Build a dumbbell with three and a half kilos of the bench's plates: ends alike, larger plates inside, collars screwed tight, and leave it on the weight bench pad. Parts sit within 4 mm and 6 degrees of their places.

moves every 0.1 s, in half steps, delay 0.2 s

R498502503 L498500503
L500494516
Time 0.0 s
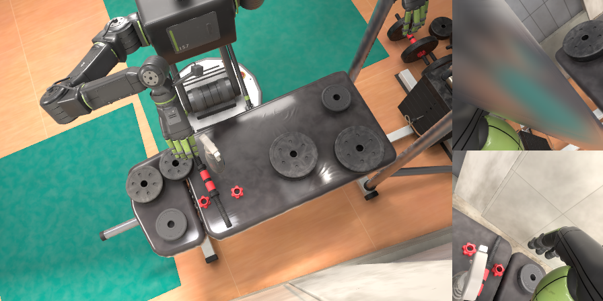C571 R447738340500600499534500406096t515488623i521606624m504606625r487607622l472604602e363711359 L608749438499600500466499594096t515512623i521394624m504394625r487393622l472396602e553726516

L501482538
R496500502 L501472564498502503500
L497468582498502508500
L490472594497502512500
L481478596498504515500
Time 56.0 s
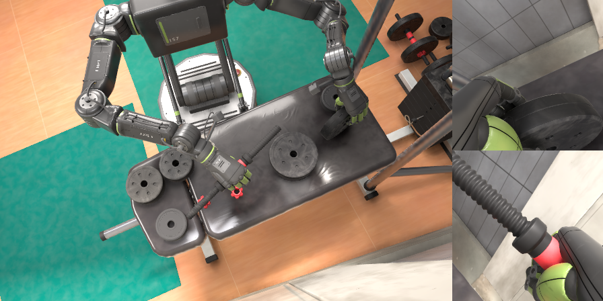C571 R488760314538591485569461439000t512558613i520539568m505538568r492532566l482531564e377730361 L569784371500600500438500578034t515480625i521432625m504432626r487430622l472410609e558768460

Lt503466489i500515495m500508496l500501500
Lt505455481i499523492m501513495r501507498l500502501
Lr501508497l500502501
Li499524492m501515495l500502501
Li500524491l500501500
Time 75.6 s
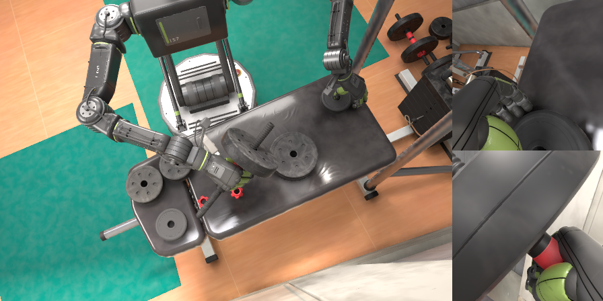C571 R491757317563577510560460431000t511559613i521540568m506538568r491532566l482531564e373739361 L578810398490599503408490537055t515488624i521418625m504418625r487417621l472416609e563742481

Lt500495500i500505500m500505500r500505500l500506500
hold
Lt500495500i500505500m500505500r500505500l500506500
Lt500496500i500505500m500505500r500505500l500506500
Lt500496500m500505500r500505500l500506500
Lt500501500i500504500m500505500r500505500l500506500
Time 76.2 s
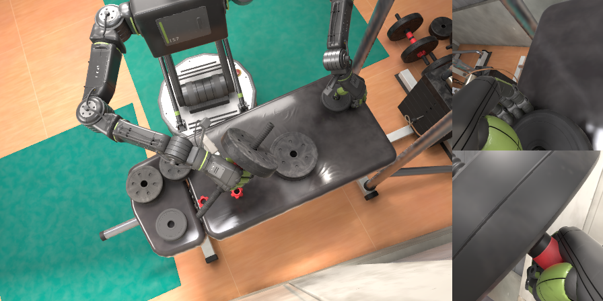C571 R491757317563577510560460431000t512559613i521540568m505538568r491532566l482531564e373739361 L577810398490599504408489537044t515483624i521424625m504424625r487423621l472422609e563742481

Lt500493499m500502500r500505500l500502500
Lt502475494i500512498m500506498
Lt504459486i500520495m500509497
Lt505456482i499523493m501512496
Lt505456482i499526492m501515495r500502500l500503500
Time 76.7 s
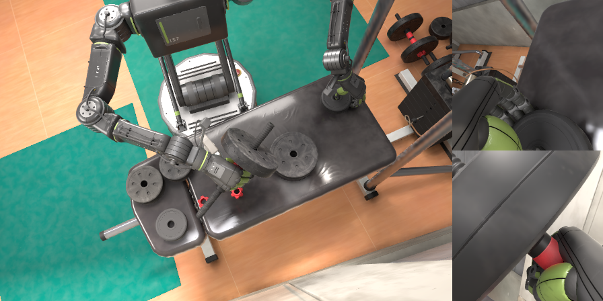C571 R491757317563577510560460431000t512559613i521540568m505538568r491532566l482531564e373739361 L577810398490599504408489537039t515480624i521426625m504426625r487430621l472428609e563742481

Li499527492m501516495r500503500
hold
Lr501506499
hold
L496496503
L496476503
L497454501
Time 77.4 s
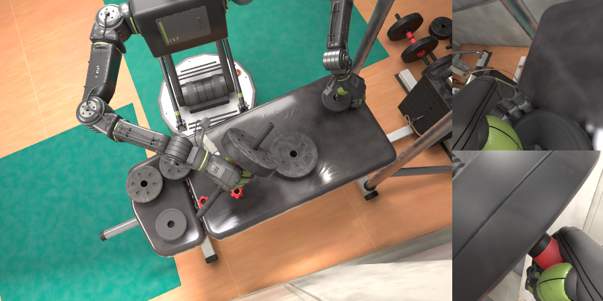C571 R491757317563577510560460431000t512559613i521540568m505538568r491532566l482531564e373739361 L577810398490599504408490537037t516479624i522426625m504427625r487432622l472431609e563742481

L494438499496506500500
L488434494487514503500
L478434482482520504500t503456481r500505499
L464438468477524506500
L453438456474524507500
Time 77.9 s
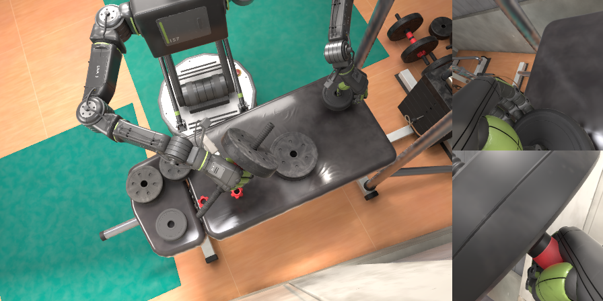C571 R491757317563577510560460431000t511559613i521540568m506538568r491532566l482531564e373739361 L576799397490599500410491542037t517479624i522426625m504427625r488433622l472431609e563739485

L446438452476524508500
L441436452475524510500
L439434453473524509500
L437432457473524509500
L438428459473524509500
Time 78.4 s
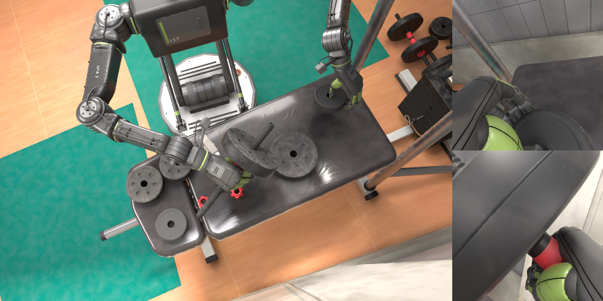C571 R491757317563577510560460431000t511559613i521540568m506538568r491532566l482531564e373739361 L564783384481596481422497562037t517479624i522427625m504427625r487433622l472431609e562737486

L439426465472522511500
L438426471472522511500
L442424477474522511500
L444422483474522511500
L447418489472522511500
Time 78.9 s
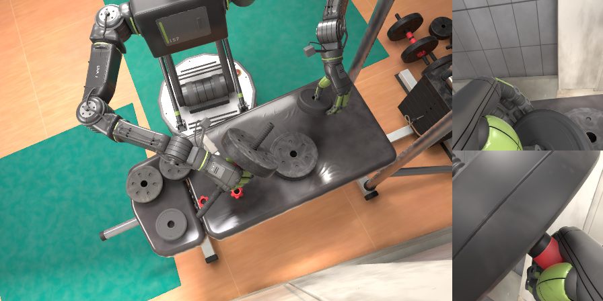C571 R491757317563577510560460431000t512559613i521540568m505538568r491532566l482531564e373739361 L548764372467587462437510577037t516479624i522427625m504427625r487433622l472431609e563738484

L448418496474522511500
L453416503474522511500
L458414508473522513500
L464416513475522514500
L469420513477522515500
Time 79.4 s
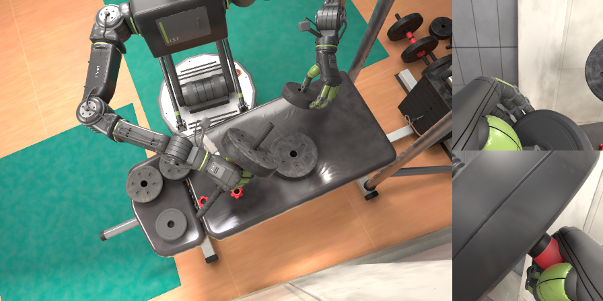C571 R491757317563577510560460431000t512559613i521540568m505538568r491532566l482531564e373739361 L533742368450572451453525585037t515479624i522427625m504427625r487433622l472431609e563737484

L478438504481520515500
L487458495487516513500
L494478495492510507500
hold
hold
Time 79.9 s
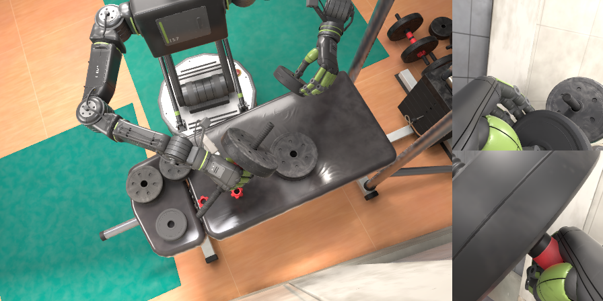C571 R491757317563577510560460431000t512559613i521540568m505538568r491532566l482531564e373739361 L527723369432554450465536586037t515479624i522427625m504427625r487433622l472431609e563737483

hold
L494498504
L494498499
L499504479502500501500
L504508457
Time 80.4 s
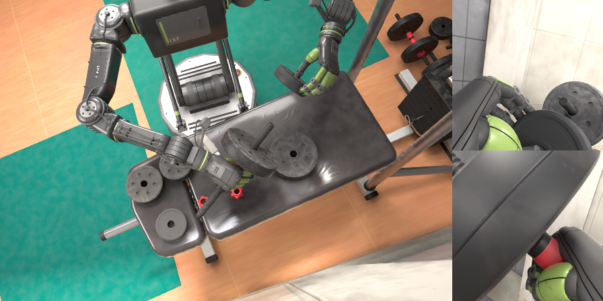C571 R491757317563577510560460431000t511559613i521540568m506538568r491532566l482531564e373739361 L527722369431553450466538586037t515479624i522427625m504427625r487433622l472431609e563737483

L507512438
L508514430
L507512438503498499500r501506498
L503508454
L497502479
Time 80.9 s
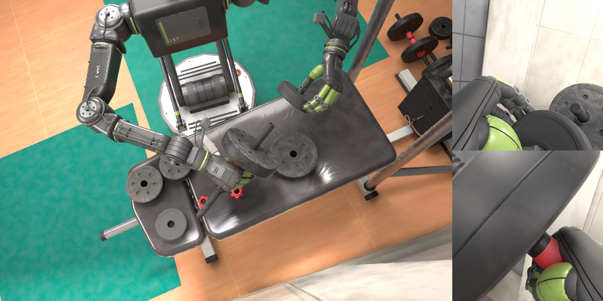C571 R491757317563577510560460431000t511559613i521540568m506538568r491532566l482531564e373739361 L529725356431553451466537587037t514479624i522427625m504427625r487432622l472431609e564742469

L496498496500500500500
hold
L496496504
hold
Lt507455481
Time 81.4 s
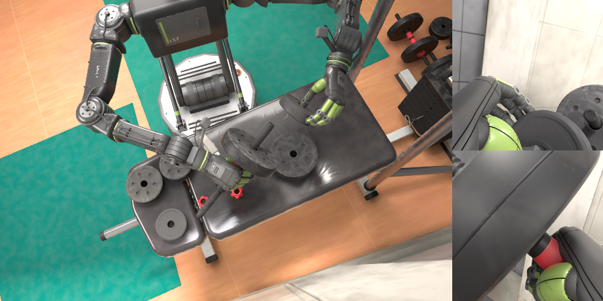C571 R491757317563577510560460431000t512559613i521540568m505538568r491532566l482531564e373739361 L530727349431553451466536587037t514479624i522427625m504427625r487432622l472431609e564743462

hold
L495496506
hold
hold
hold
L483484494504500496500
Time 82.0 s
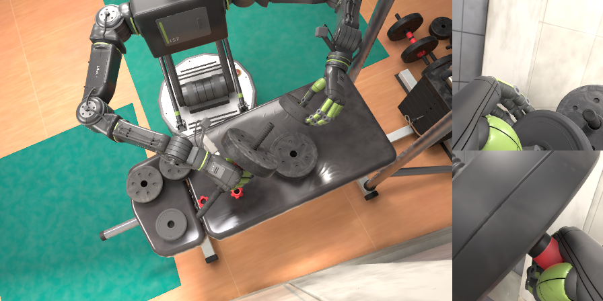C571 R491757317563577510560460431000t512559613i521540568m505538568r491532566l482531564e373739361 L530727349431553451466536587037t515479624i522427625m504427625r487433621l472431609e564743462

L471468486510500489500
L463458481513500487500
L461460480513498487500
L463458481513498487500
L463458481513500487500
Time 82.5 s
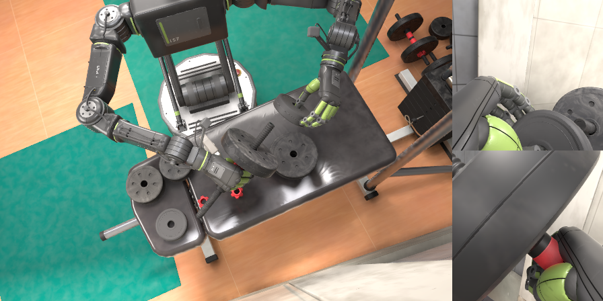C571 R491757317563577510560460431000t512559613i521540568m505538568r491532566l482531564e373739361 L525721345436562455469532589037t515479624i522427625m504427625r487433621l472431609e563741454

L461460480513500487500
L462468478511498488500
L463484479506498492500
L468502479504500497500
L477510484e491500482
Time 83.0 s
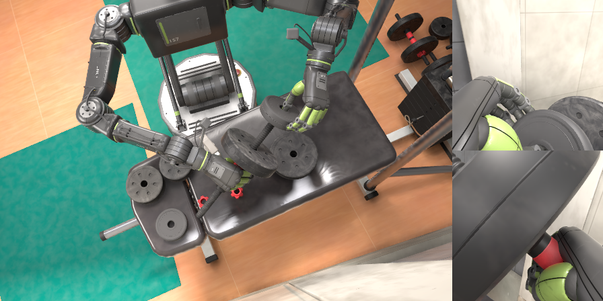C571 R491757317563577510560460431000t511559613i521540568m506538568r491532566l482531564e373739361 L516713339444574462471526592037t515479624i522427625m504427625r487433621l472431609e557732437

L483510489
L488508496500500500500
L492510503
L496514504
L497514505499500502500
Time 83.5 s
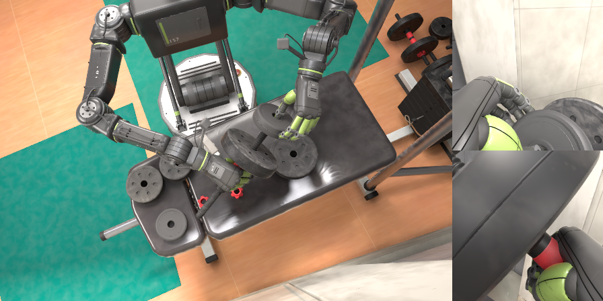C571 R491757317563577510560460431000t511559613i521540568m506538568r491532566l482531564e373739361 L512715335444574463472525593037t516479624i522427625m504427625r487433621l472431609e555730433

L497506505490500511500
L497502505481500520500
L497504505477500524500
L496504504478500522500
L494502504486500515500
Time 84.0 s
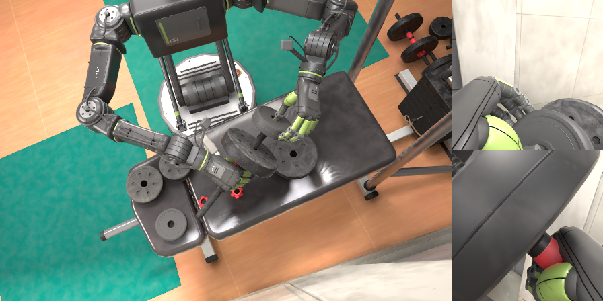C571 R491757317563577510560460431000t512559613i521540568m506538568r491532566l482531564e373739361 L512718335438565456469531590037t516480624i522427625m504427625r487433621l472431609e557735436

L494498504
hold
hold
L494500504500500500500t505465488i498520494m500511497r501504499
Lt501487498i499507499m500504499r500501500
Lt500501500i500499500m500499500r500499500l500499500
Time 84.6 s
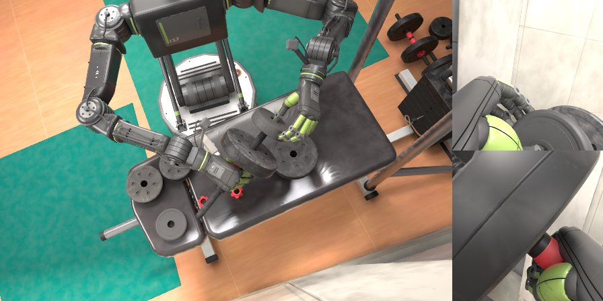C571 R491757317564576510560460431000t512559613i521540568m505538568r491532566l482531564e373739361 L512718335432555451466536587037t516480624i522427625m504427625r487433621l472431609e559741440

Lt500503500i501497500m500497500r500497500l500496500
Lt502503499i501494500m500495500r500495500l500494500
Lt502511499i500488500m500487500r500485500l501487500
Lt502509499i500493500m500492500
Lt500504500m500496500
